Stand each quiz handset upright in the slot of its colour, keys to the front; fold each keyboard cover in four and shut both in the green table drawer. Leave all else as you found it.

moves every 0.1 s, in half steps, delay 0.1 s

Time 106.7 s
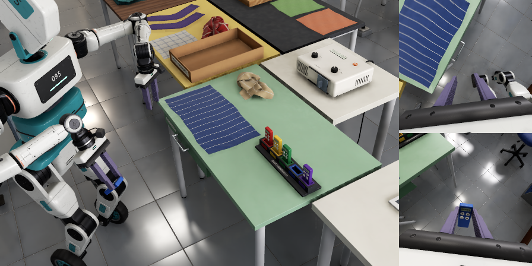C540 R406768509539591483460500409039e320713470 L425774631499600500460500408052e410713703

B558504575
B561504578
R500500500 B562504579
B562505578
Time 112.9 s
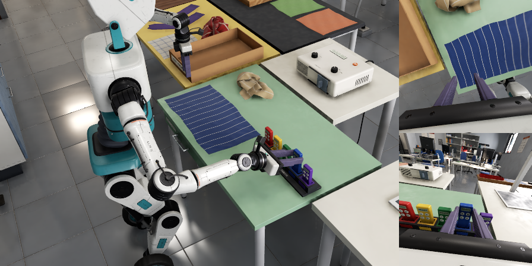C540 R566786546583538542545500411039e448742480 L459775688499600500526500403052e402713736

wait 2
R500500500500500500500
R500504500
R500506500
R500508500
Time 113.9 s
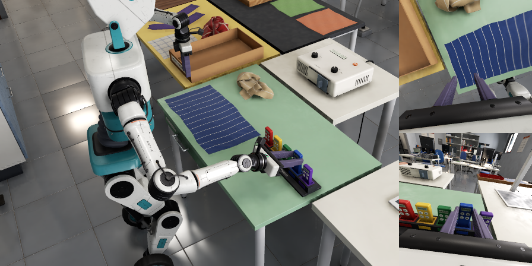C540 R566788545583538542545500411039e448743480 L459775688499600500526500403052e402713736

R500506500
R500504500
R500506500
R500506500
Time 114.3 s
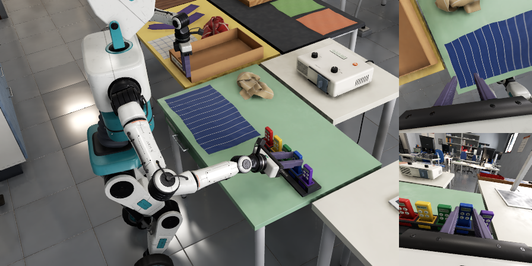C540 R566789546583538542545500411039e448744481 L459775688499600500526500403052e402713736

R500506500
R500506500
R500506500
R500506500
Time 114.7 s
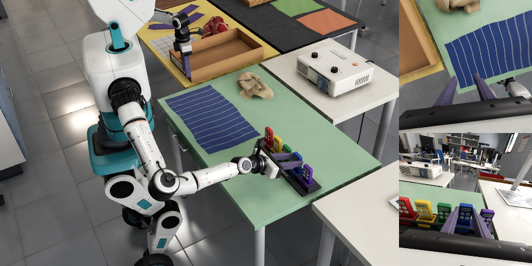C540 R566790546583538542545500411039e448745481 L459775688499600500526500403052e402713736

R500506500
R500506500
R500506500
R500506500
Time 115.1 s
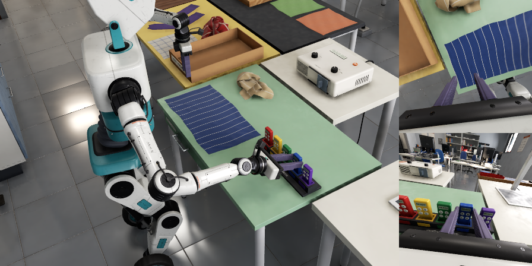C540 R566792546583538542545500411039e448745482 L459775688499600500526500403052e402713736

R500506500
R500506500
R500508500
hold
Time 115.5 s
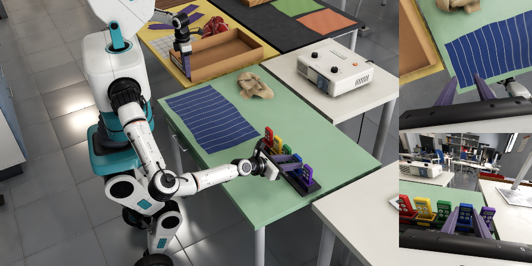C540 R566792545583537542545500411039e447746482 L459775688499600500526500403052e402713736

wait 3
R501508502
hold
R502508499
hold
R500508500
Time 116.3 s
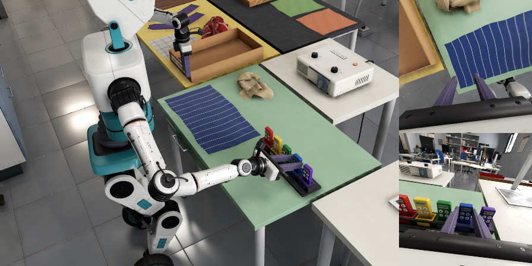C540 R566792545583537542545500411039e447746482 L459775688499600500526500403052e402713736

R501508498
R499508498
R498508499
R498508501
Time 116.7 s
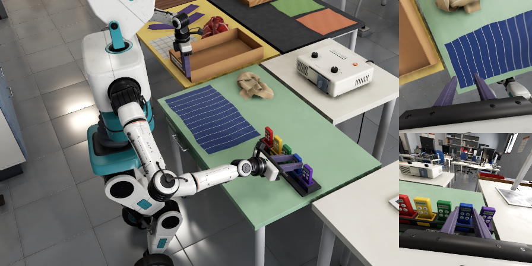C540 R566792545583537542545500411039e447746482 L459775688499600500526500403052e402713736

hold
R499508504
hold
hold
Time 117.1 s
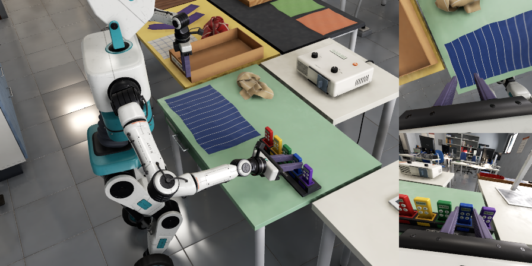C540 R566792546583537542545500411039e447747482 L459775688499600500526500403052e402713736

R501510502
R503508503
hold
R504508501
R506508500
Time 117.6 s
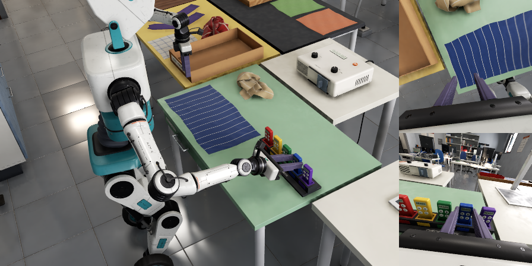C540 R566792546583537542545500411039e447746482 L459774688499600500526500403052e402713736

hold
R507506498
R505506497
R501506496
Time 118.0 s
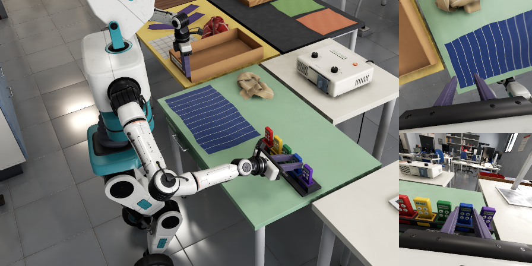C540 R566792546583538542545500411039e448746482 L459774688499600500526500403052e402713736

R499506496
hold
R499506498
R496506499
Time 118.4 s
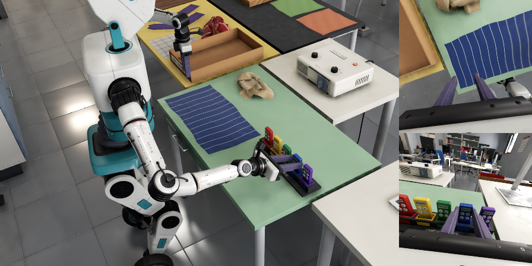C540 R566792545583537542545500411039e447746482 L459775688499600500526500403052e402713736

R496508499
R499508504
R500508506
R501510502
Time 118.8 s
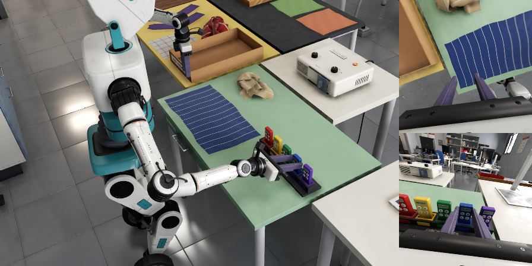C540 R566792545583537542545500411039e447747482 L459774688499600500526500403052e402713736

hold
R501508498
hold
R501508496
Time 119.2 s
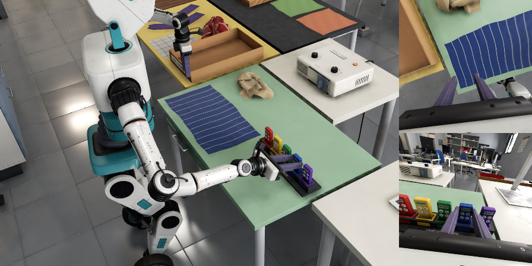C540 R566792546583537542545500411039e447746482 L459775688499600500526500403052e402713736

hold
R500508494
R498508493
R496508493
hold
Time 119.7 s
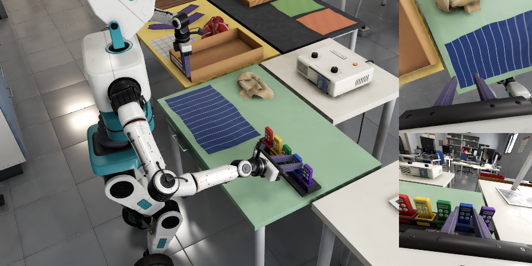C540 R566792545583536543546500411039e447746482 L459775688499600500526500403052e402713736

R496510499
R494510498
R492510498
R492510500
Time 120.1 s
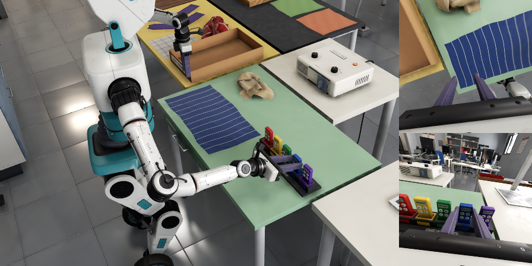C540 R566792545583536542545500411039e446747482 L459775688499600500526500403052e402713736

R489510503
hold
R489512503
R489512503
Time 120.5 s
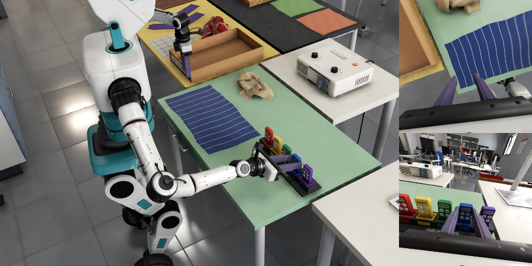C540 R565792545584535542545500411039e445748482 L459775688499600500526500403052e402713736

R493512504499498504500
R495512503500498500500
R497510503501500498500
R497510503501500498500
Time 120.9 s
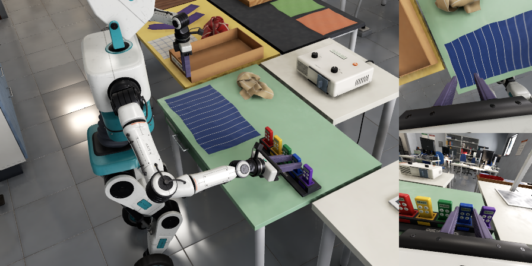C540 R565792545584534542545499411039e445749483 L459774688499600500526500403052e402713736

hold
R499508504
hold
hold
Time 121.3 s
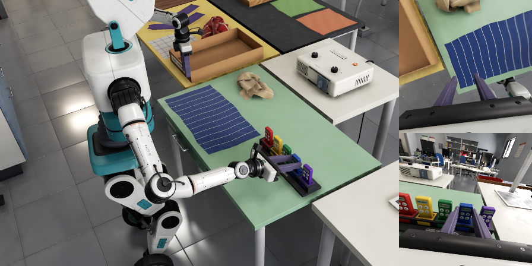C540 R565792545585533542545498411039e444750483 L459775688499600500526500403052e402713736

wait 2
R499506504
hold
R505506505
R508504508
R508502508
R505500505
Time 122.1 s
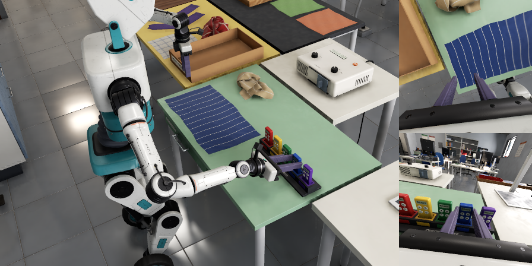C540 R566792546584534542545498411039e445750483 L459774688499600500526500403052e402713736

R505500504
R505502504
R506502502502500499500
R504502501502502499500
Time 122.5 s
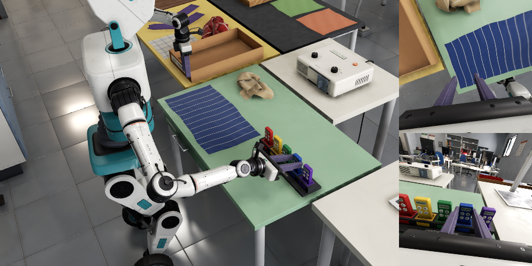C540 R566792546584534542545499411039e446749483 L459774688499600500526500403052e402713736

R502504501
R500504500
R499504498
hold
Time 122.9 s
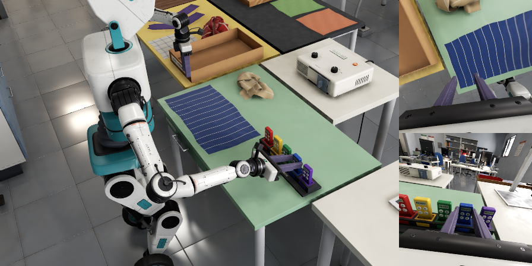C540 R566792546585534541544499410039e445750484 L459775688499600500526500403052e402713736

R501506502
R501506502498498501500
R501508502
R500508500
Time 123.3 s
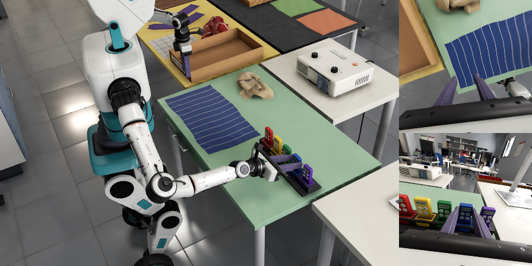C540 R566792546584534542545499411039e445750484 L459774688499600500526500403052e402713736

hold
R498508499500500500500
hold
R502508499
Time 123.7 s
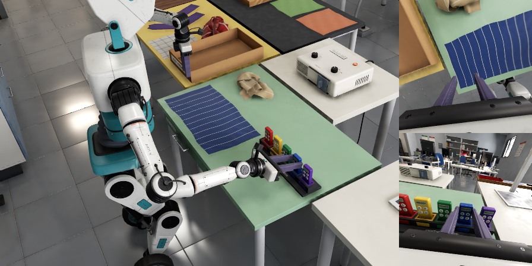C540 R566792546584533542545499411039e445750484 L459775688499600500526500403052e402713736

hold
hold
R501508498
hold
hold
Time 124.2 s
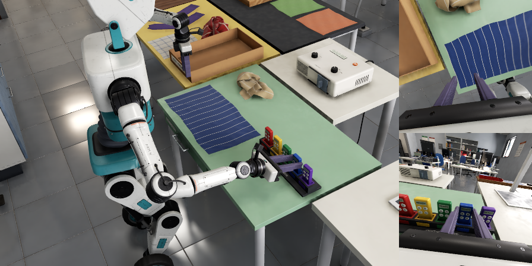C540 R566792546584533542545500411039e445750483 L459775688499600500526500403052e402713736

hold
R501508496
R502508494
R502508492
R500508492
hold
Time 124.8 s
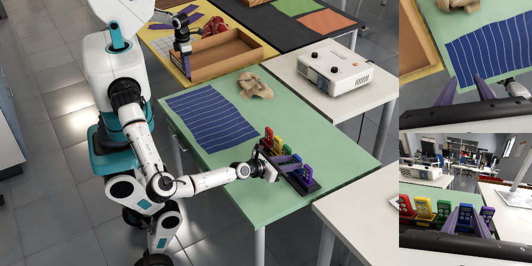C540 R566792545584533543545500411039e445749483 L459775688499600500526500403052e402713736

R498508493
R496508491
R496508493
R496510493
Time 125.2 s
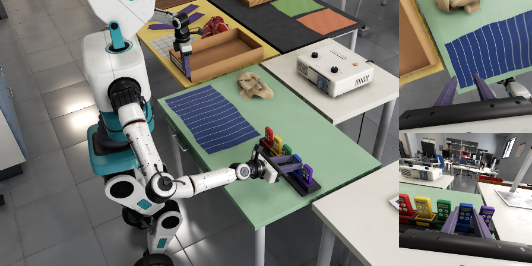C540 R566792545584532543545500411039e445750483 L459775688499600500526500403052e402713736

R494510492
hold
R492510492
R490510493
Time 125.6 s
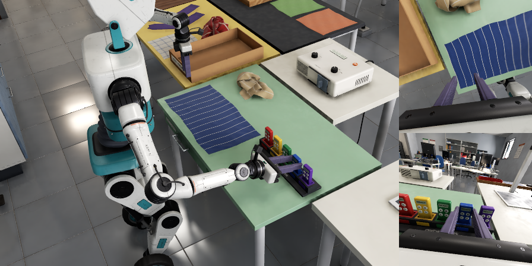C540 R565792545585531543545500411039e444750483 L459775688499600500526500403052e402713736

R489512495
R493512496
R497512497
R499512498496502505500
